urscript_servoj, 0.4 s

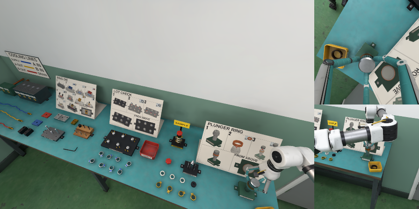R joints -32 102 37 91 -81 89 -163, 476 -502 134, 0 0 -100, 99 -16 0, 44, tips 0 -28 199, 24 14 200, -26 14 200. Torso joints 283. Base. Camera 139 -6 1012, 72 5 -69, 6 -100 -1
servoj([-0.5592, 1.7721, 0.6463, 1.5804, -1.4208, 1.5546, -2.8532])
rq_move(191)
set_thumb([0.000, -0.028, 0.199])
set_index([0.024, 0.014, 0.200])
set_middle([-0.026, 0.014, 0.200])
set_torso([0.283])
set_base([0.000, 0.000, 0.0000])

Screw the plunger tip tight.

servoj([-0.5590, 1.7740, 0.6449, 1.5802, -1.4181, 1.5548, -2.8231])
rq_move(216)
set_thumb([0.000, -0.012, 0.194])
set_index([0.003, 0.002, 0.192])
set_middle([-0.003, 0.002, 0.192])
set_base([0.000, 0.000, 0.0002])
